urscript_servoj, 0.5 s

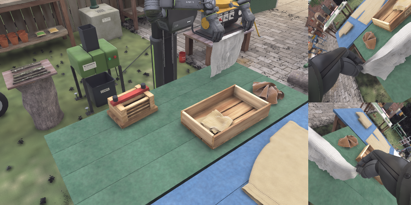R joints 124 35 -113 104 90 -69 66, 533 -106 267, -14 0 -99, 99 3 -14, 0, tips 13 43 101, 18 47 106, 3 42 104, -11 39 102, -23 40 92. L joints 127 38 -117 105 91 -65 60, 536 133 264, -13 1 -99, -99 8 13, 0, tips 13 -41 101, 19 -49 105, 3 -44 104, -11 -41 102, -23 -43 92. Torso joints 680. Base. Camera 1434 -1149 858, -67 44 -60, 59 81 -6
servoj([2.1700, 0.6079, -1.9639, 1.8068, 1.5731, -1.2072, 1.1539]) # right
rq_move(255) # right
set_thumb([0.013, 0.043, 0.101]) # right
set_index([0.018, 0.047, 0.106]) # right
set_middle([0.003, 0.042, 0.104]) # right
set_ring([-0.011, 0.039, 0.102]) # right
set_little([-0.023, 0.040, 0.092]) # right
servoj([2.2179, 0.6716, -2.0426, 1.8269, 1.5948, -1.1347, 1.0554]) # left
rq_move(255) # left
set_thumb([0.013, -0.041, 0.101]) # left
set_index([0.019, -0.049, 0.105]) # left
set_middle([0.003, -0.044, 0.104]) # left
set_ring([-0.011, -0.041, 0.102]) # left
set_little([-0.023, -0.043, 0.092]) # left
set_torso([0.680])
set_base([0.000, 0.000, 0.0000])

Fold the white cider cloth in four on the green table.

servoj([2.2970, 0.5964, -2.0141, 1.8163, 1.6896, -1.2105, 1.1318]) # right
set_thumb([0.022, 0.081, 0.064]) # right
set_index([0.015, 0.014, 0.085]) # right
set_middle([0.004, 0.029, 0.096]) # right
servoj([2.2991, 0.6841, -2.0128, 1.8425, 1.6763, -1.2137, 1.0433]) # left
set_thumb([0.022, -0.080, 0.064]) # left
set_index([0.016, -0.018, 0.087]) # left
set_middle([0.005, -0.031, 0.096]) # left
set_ring([-0.011, -0.040, 0.102]) # left
set_base([0.000, 0.000, -0.0001])
